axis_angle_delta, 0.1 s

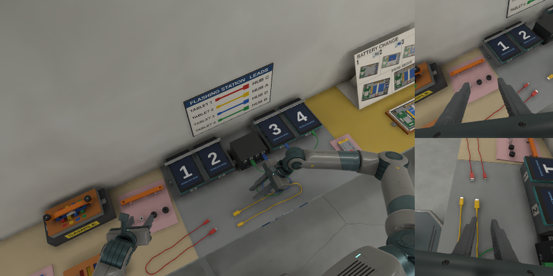R 550 -61 899, 7 64 -77, 99 -12 0, 30. L 578 393 1113, 58 -25 -78, -39 -92 0, 60. Base. Camera 110 217 2179, 52 -14 -84, -43 -90 -11

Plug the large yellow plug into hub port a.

right position: -1.1 2.6 -0.9; rotation: 0.00 0.01 1.00 7.7
left position: 0.0 0.0 0.0
base: 0.0 0.0 0.0
